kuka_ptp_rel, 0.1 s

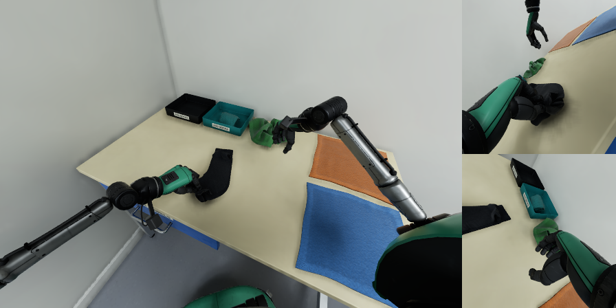R joints 19 46 -4 112 43 -80 14, 507 -324 930, -1 0 -100, 100 8 -1, 41, tips 15 19 124, 21 75 126, 4 75 125, -13 75 122, -27 77 109. L joints 39 45 -61 107 70 -26 -24, 459 0 845, 21 -37 -90, -40 81 -43, 0, tips 16 -41 125, 22 -55 127, 2 -50 125, -13 -47 122, -28 -49 109. Torso joints 275. Base. Head -15 40. Camera 122 -22 1331, 68 -20 -71, -26 -97 2

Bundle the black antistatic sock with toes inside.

R: GRIP(40.4)
L: PTP_REL {A1 0.11, A2 -0.03, A3 0.02, A4 0.07, A5 -0.43, A6 -0.45, A7 0.50}
L: SET_thumb({thumb_x -0.8, thumb_y 5.3, thumb_z 4.2})
L: SET_index({index_x 0.6, index_y -4.1, index_z 2.8})
L: SET_middle({middle_x -0.5, middle_y -3.2, middle_z 1.3})
L: SET_ring({ring_x 0.0, ring_y -2.3, ring_z 0.1})
L: SET_little({little_x -0.6, little_y -2.4, little_z 0.5})
